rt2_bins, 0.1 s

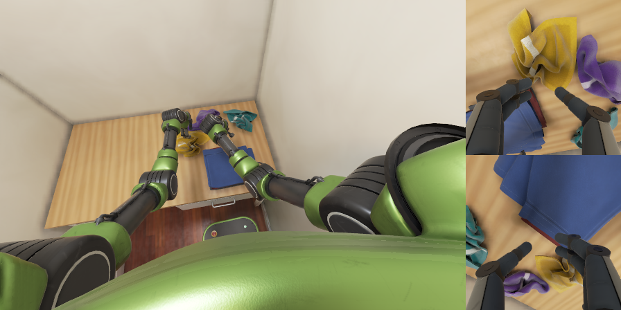R 607 -59 980, 0 0 -100, -71 70 0, 36, tips 0 -27 145, 12 26 146, -12 26 146. L 698 122 981, 0 0 -100, 92 -39 0, 36, tips 0 27 146, 12 -26 146, -12 -26 147. Base. Head -12 64. Camera 96 -13 1821, 43 -9 -90, -21 -98 0

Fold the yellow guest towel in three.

0 127 128 128 128 128 128 182 128 128 128 128 128 128 128 128 128 127 128 128 128 128 128 182 128 128 128 128 128 128 128 128 128 130 129 129 128 128
